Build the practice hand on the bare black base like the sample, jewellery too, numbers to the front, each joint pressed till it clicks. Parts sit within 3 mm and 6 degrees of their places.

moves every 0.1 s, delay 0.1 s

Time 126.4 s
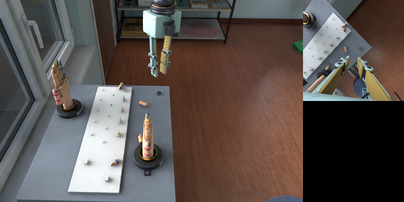C543 R510646462497600494580506559033e566462427

R503550525506493499500
R502548517505495499500
R501539510503497499500
R501527504
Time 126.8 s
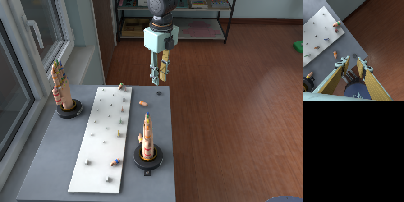C543 R512666471500600499574501567033e561479435

R500519501
R500515500
R500509501
hold
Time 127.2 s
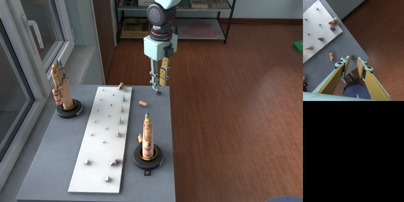C543 R512674472500600500574500568033e559486437

hold
hold
R500504499500503500500
R500507499500507499500
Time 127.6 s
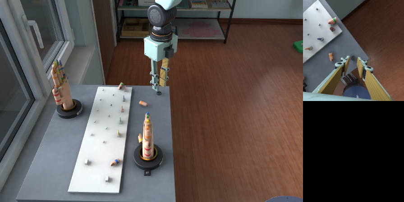C543 R512674472500600500574500567033e559487437

R500513500500511499500
R500516500500513500500
R501516500500510500500
R500512500
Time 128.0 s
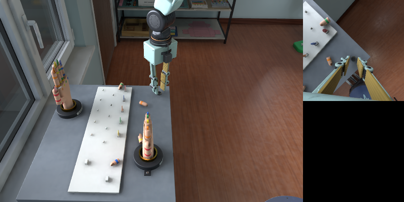C543 R512680472501600500584500555033e557491438

R500509500
R500506500
R500503500
R500500500500501500500
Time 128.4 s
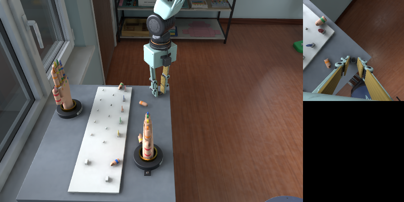C543 R512683472501600500585499553033e556495438

R500500500500501500467
hold
hold
hold
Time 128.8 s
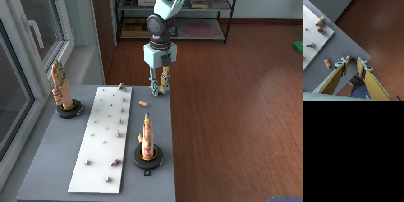C543 R512683472501600500585500552027e556495438

hold
hold
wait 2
R500492500
R500482499
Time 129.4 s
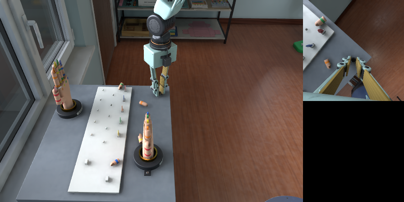C543 R512683472501600500585500553022e556495438

R499467496500501500500
R499457492500503500500
R498450483499505499500
R497448474499506499500
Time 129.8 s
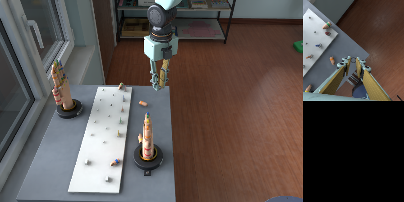C543 R511671471499600501586500551022e559483435

R495452466499506498500
R495455460499506498500
R494461455498506498500
R494464451498507499500
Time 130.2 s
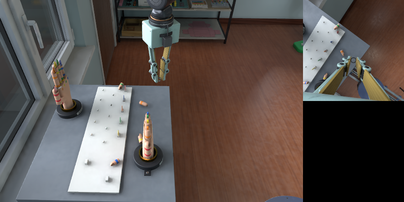C543 R510650457499600501590500543022e561464423

R493469448498507499500
R493472446498507499500
R492475444498507499500
R493478443498507499500
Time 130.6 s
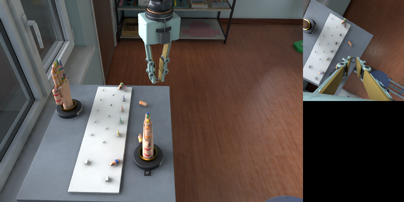C543 R507636436500600501594500533022e562451406

R492481442499508499500
R492484442498508499500
R492486441498508499500
R493488440498508500500
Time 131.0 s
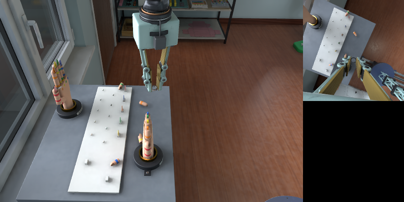C543 R503627412500600501598500522022e561442389

R492491439498508500500
R493495441498508500500
R493500446498508499500
R494504453498508500500
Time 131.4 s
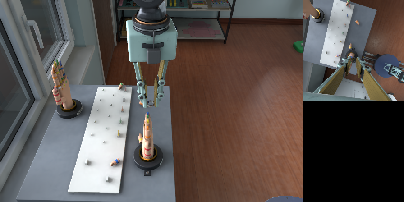C543 R500623387500600501599500510022e560438372

R495509468498507500500
R497512482498505500500
R498511493
R499509498499501501500
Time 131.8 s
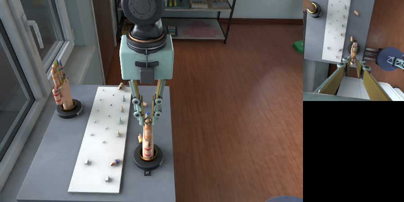C543 R498626372501600500600499500022e557440363

R500505500
hold
hold
hold
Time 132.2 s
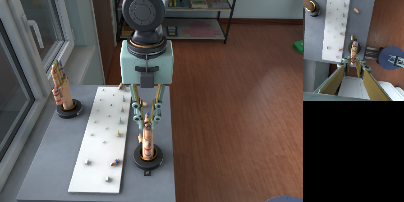C543 R498628372500600499600500499022e555441364

R500503500
R500507500
R500509500
R500509500
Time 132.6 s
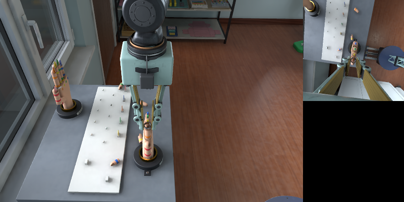C543 R498630372500600499600500499022e555442364

R500507500500501500500
R500506500
hold
hold
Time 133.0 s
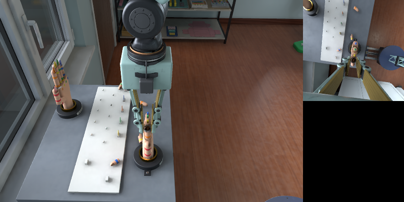C543 R498633372500600499600500498022e553444364

hold
hold
R500506500
R500512500
R500516500
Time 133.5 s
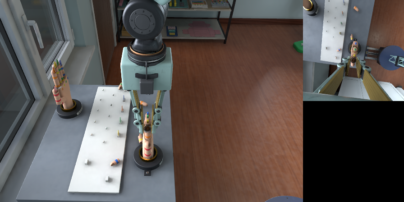C543 R498634372500600499600500498022e552445364

R500516500
R500513500
R500510500
R500506500
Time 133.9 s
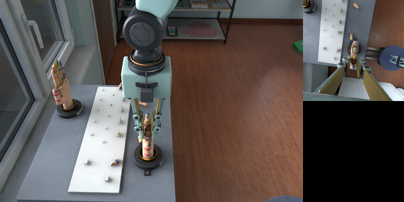C543 R498641372500600499600499499022e549450365

R500504500
hold
hold
hold
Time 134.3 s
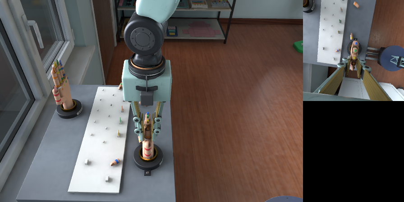C543 R498642372500600499600500499022e548451365

R499500500500500500511
hold
R500500500
hold
R500499500
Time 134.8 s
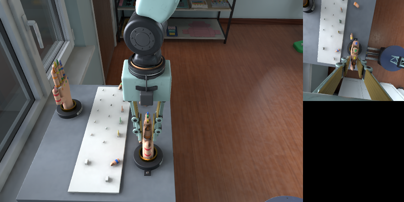C543 R498642372500600499600500499034e548451365

R500493500
R500484500
R500469501
R499458504500500500480
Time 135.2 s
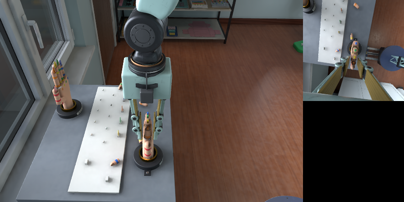C543 R498639372500600499600500498034e550449365

R495459520
R490468537500500499500
R486482551
R485492556
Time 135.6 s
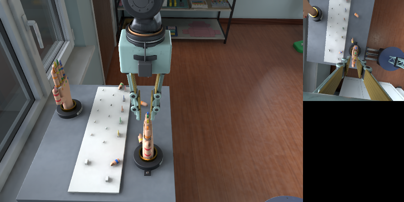C543 R496623380499600499600501498021e558439368

R484500558
R484504559501501500500
R485507557
R485509557
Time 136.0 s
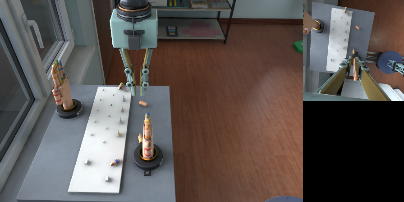C543 R490621404501600498600499498014e558444383

R484514557
R484516556
R485518556
R486520555502501502500
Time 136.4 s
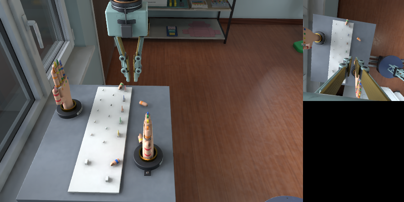C543 R483626428501600498600499498014e555454398

R486524554
R486527552
R486531550
R486535548
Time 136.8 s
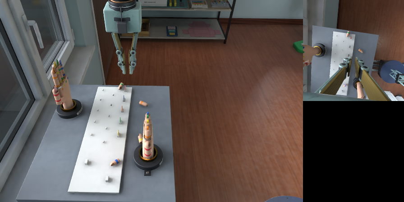C543 R478635451501600498600499497014e552469412

R488540544503501501500
R489544539
R491545530
R493543521
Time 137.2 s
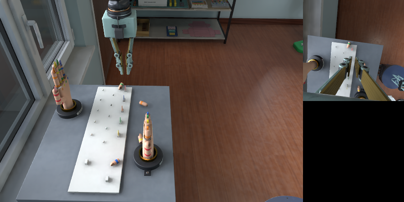C543 R473651469502600498600498496014e548490424

R496534511
R498525505
R500516502
R500513501
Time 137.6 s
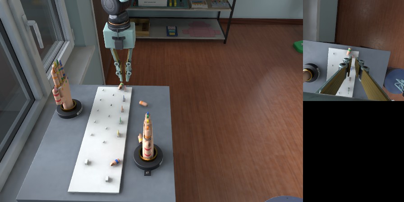C543 R471665476501600499600499496014e546504429

hold
hold
hold
R500501499
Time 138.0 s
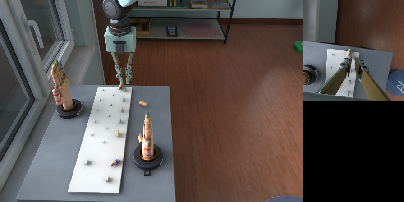C543 R471668476500600500600500496013e546506429

hold
hold
R500506500
R500512500
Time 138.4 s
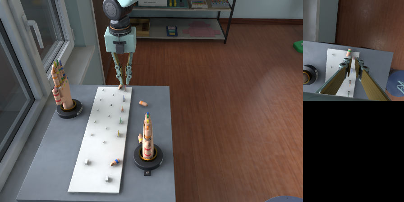C543 R471669476500600500600500496013e546506429

R500516500500499501500
R500515500
R500511500
R499507500500500500500
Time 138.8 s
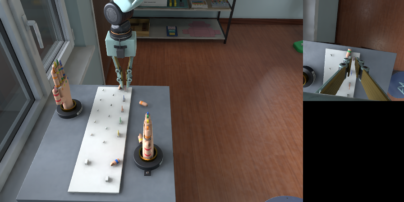C543 R471674476500600500600500497014e545510429

hold
R500501500
R500501500500500500486
hold
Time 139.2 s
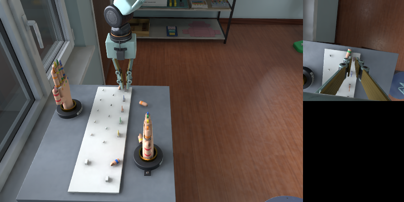C543 R471676476500600500600500497014e545511430

hold
hold
hold
hold
